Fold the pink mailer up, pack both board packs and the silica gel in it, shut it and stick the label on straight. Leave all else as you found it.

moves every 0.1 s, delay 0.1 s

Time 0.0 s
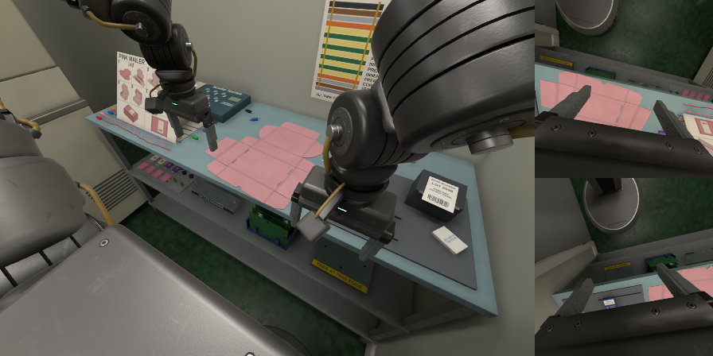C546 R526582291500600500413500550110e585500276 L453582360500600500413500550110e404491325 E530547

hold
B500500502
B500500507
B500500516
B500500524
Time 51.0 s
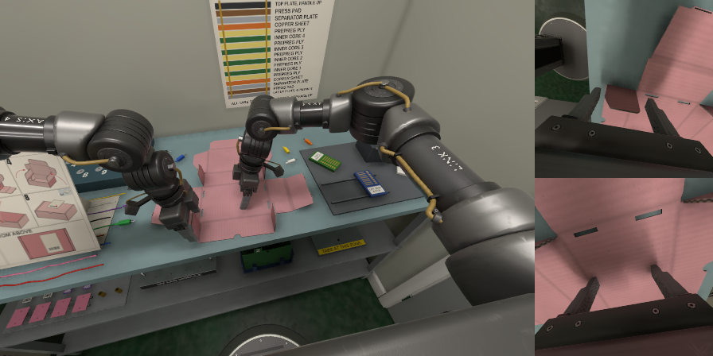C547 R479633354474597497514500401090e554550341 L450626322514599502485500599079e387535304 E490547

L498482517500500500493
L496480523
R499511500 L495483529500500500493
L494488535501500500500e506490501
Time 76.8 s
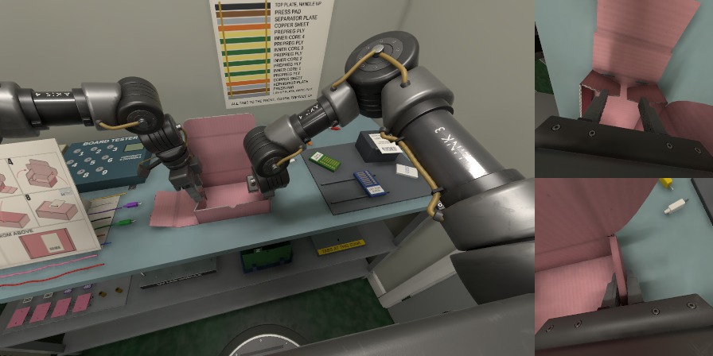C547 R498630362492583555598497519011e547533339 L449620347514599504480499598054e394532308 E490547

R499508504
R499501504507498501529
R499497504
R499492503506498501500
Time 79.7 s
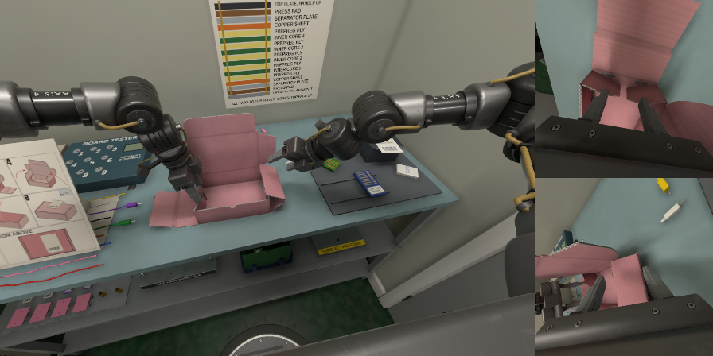C547 R509608364441570539579559516065e608539329 L448620346514599504480499598054e393532307 E490547

R494537500
R486524498
R477508496e477502512
R470497495500500498500
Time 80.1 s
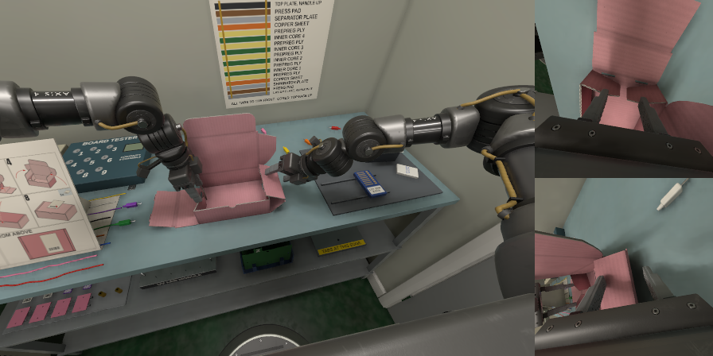C547 R505620364440570539579559516065e607549331 L449620346514599504480499598054e394532307 E490547

R470495495501500495495
R474497496501500490500
R480498497503500486491
R487500499504501484500
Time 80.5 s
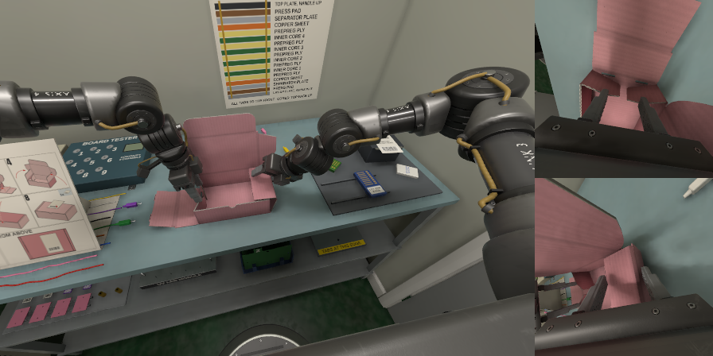C547 R495618362446574540584551517057e593544336 L449620346514599504480499598054e394532307 E490547

R494501500506501484500
R498502501506502484500
R499502501507502484493
R499502501507501483500e449478498
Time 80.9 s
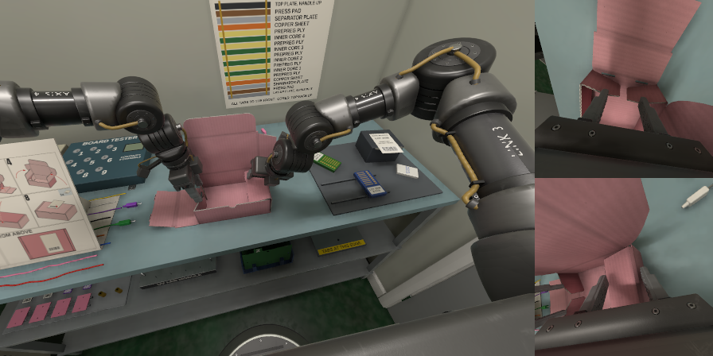C547 R493618361464581547593531518051e575535339 L449620346514599504480499598053e394532307 E490547

R500503501506500483500
R500504502506500482500
R502506502506501482503
R503509502507501483500
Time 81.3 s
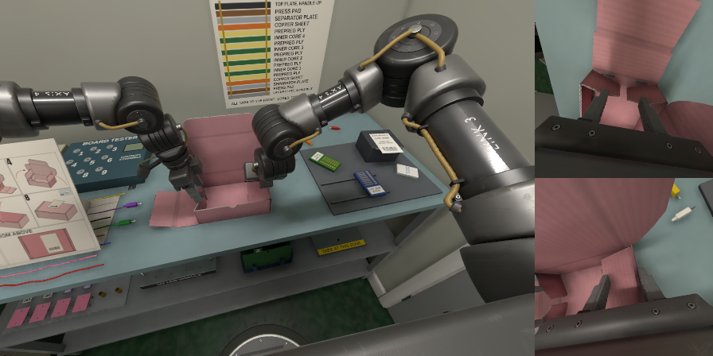C547 R493619361483582554598507520050e556528338 L449620347514599504480499598054e394532307 E490547

R505513502507500485497
R506515503505500485500
R506515502504500486490e464504491
R505514502502500490500e474504493
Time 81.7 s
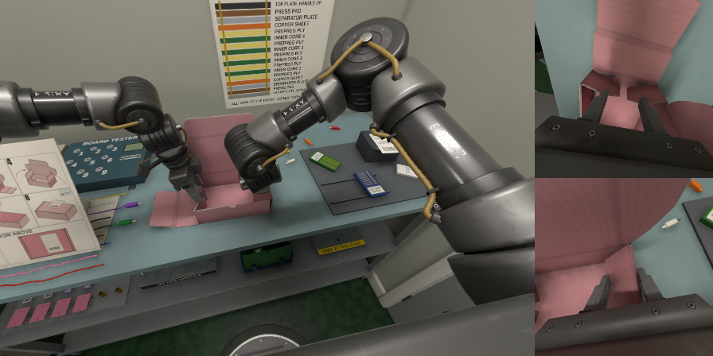C547 R495624362500579561597485519043e539529335 L449620347514599504480499598054e394532307 E490547

R503512502e488504497
R503508502
R503505502499500500486
R504504502
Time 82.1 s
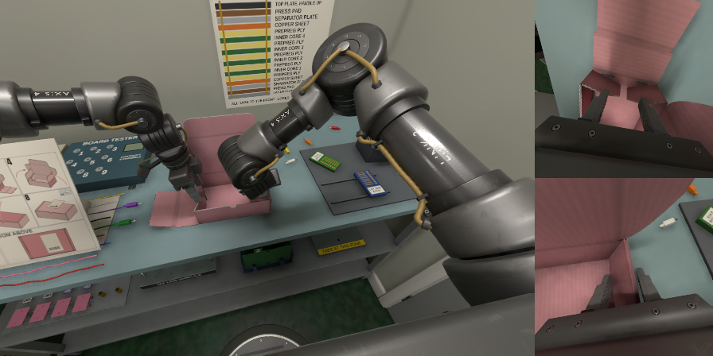C547 R496627362504578562596479519037e533530334 L449620346514599503480499598054e394532307 E490547

R504503502500500500490
R503502502500500500490
R501502501500500500490
R500502501
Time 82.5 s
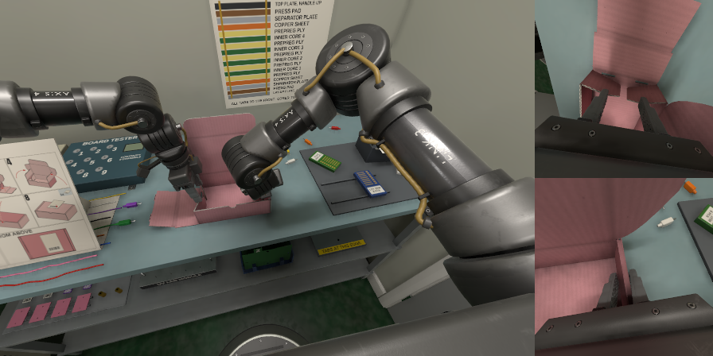C547 R498628362504578562596480519019e534531334 L449620346514599503480499598054e394532307 E490547

hold
hold
R499502501500501499493
R499502501500501499507
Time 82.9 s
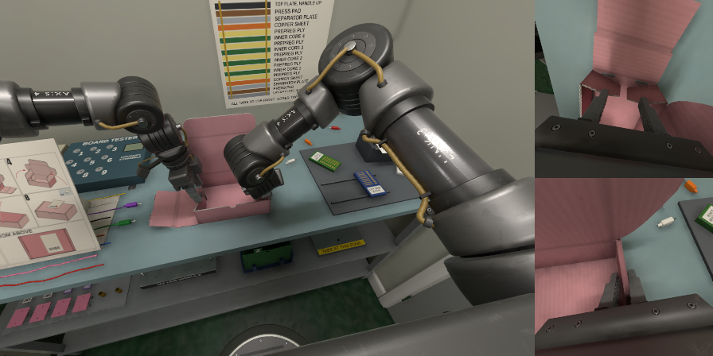C547 R498628362503578562596481520017e535531335 L449620346514599503480499598054e394532307 E490547

R499502501499501503507
R499503501498501507500
R499504501498501510500
R498505501498500511507
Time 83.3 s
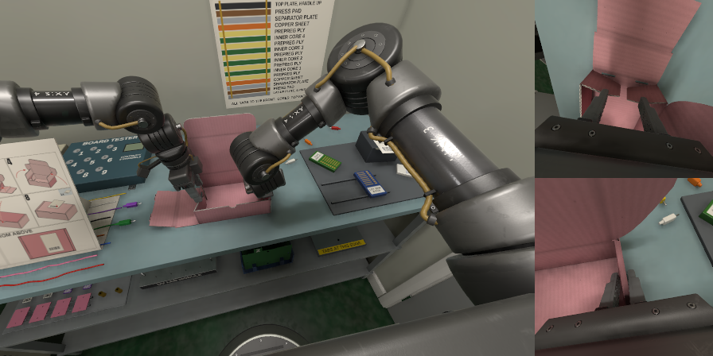C547 R498628362498579561597488519015e539531336 L449620347514599503480499598054e394532307 E490547

R499508501498500507507
R500512502500499503507
R500518502501499501507
R500522502
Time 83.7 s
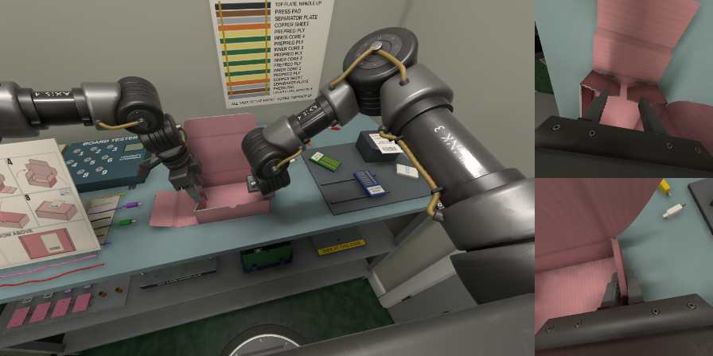C547 R498629362492581558598497518012e546532338 L449620347514599504480499598054e394532307 E490547

R500523503503499500507
hold
R500519505
R500517505
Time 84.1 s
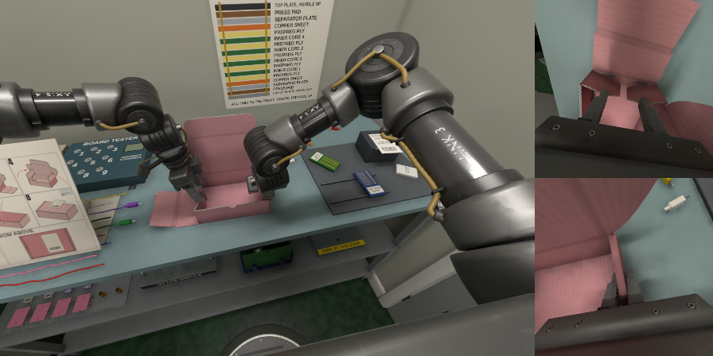C547 R498631362492584554598497518012e548534339 L449620347514599504480499598054e394533308 E490547

R500509505508499501507
R500500505508499501528
R499495505e490495497
R499491504
R499480501502498501500
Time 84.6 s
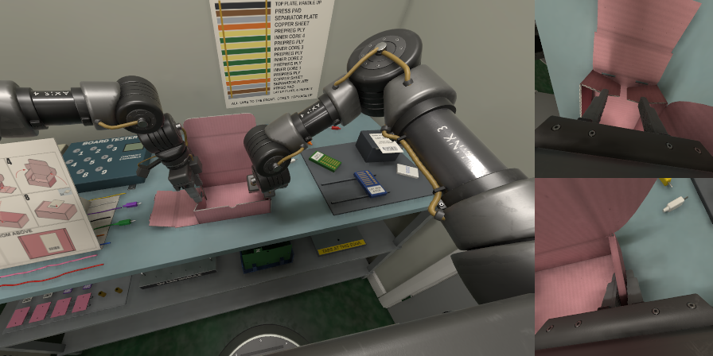C547 R498630361492583555598498518013e547532338 L449619346514599503480500598054e394532307 E490547

R500471497496499501500
R504470492490500498500
R509477487487501494500
R511480485485501491500
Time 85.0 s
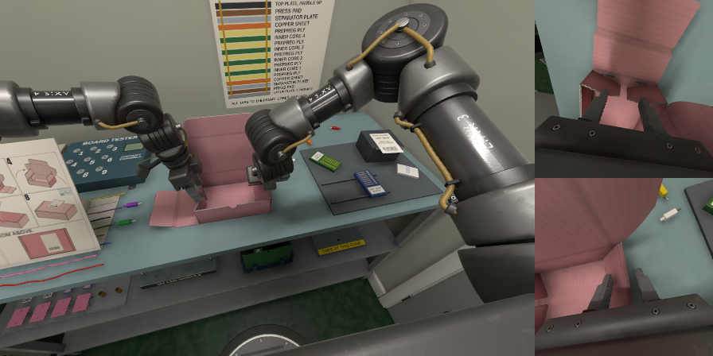C547 R499619359492587549598498519040e552522336 L449619346514599503480499598054e394532307 E490547

R511483486486501491500
R510488491491500494500
R509494498
hold
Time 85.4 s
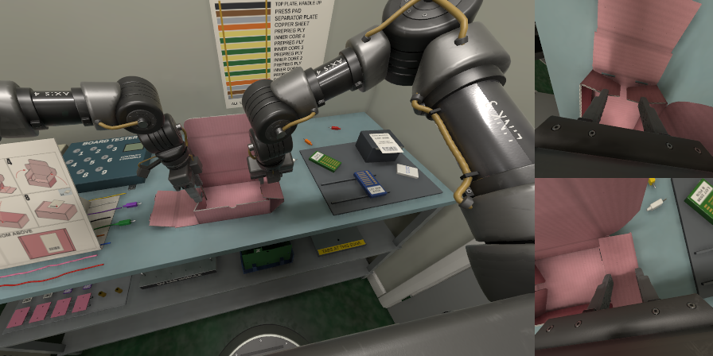C547 R503613354501593536598491519040e553517334 L449620346514599504480499598053e394532307 E490547

R502501502
hold
hold
hold
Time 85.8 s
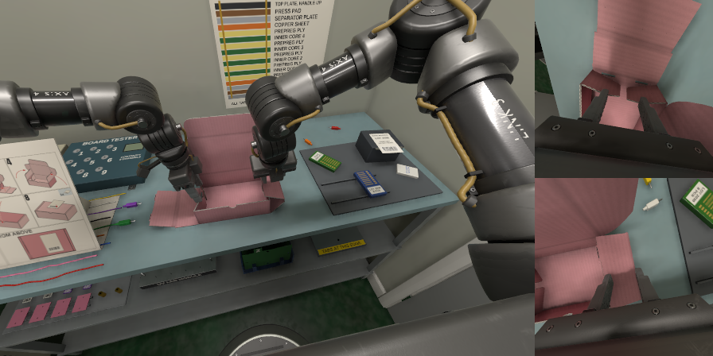C547 R504613354502593535598491519040e555517334 L449620346514599504480499598053e394532307 E490547

R501486505500501507525
R502474509500501515500
R505474513501502524500e570499498
R507487514501502529500e580516498
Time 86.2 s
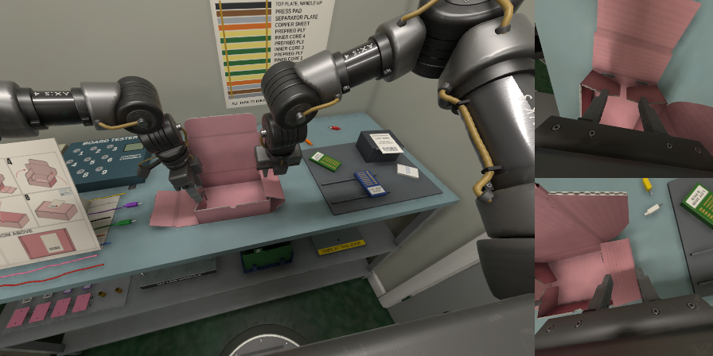C547 R505606356490593536598504518048e563515334 L449620347514599504480499598053e394532307 E490547

R507494515501502531500
R507497516501502531500
R506502515501502529500
R506510513501502526500
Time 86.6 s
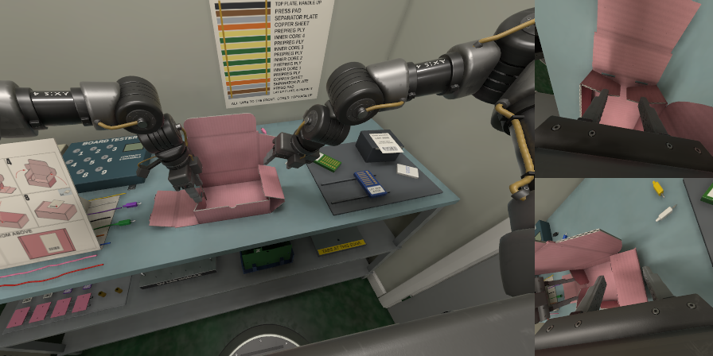C547 R508603361455581538589542516065e594524332 L449619346514599504480499598053e394532307 E490547

R503522509501501517500
R500532504
R496538501e499527504
R494536500e494524506
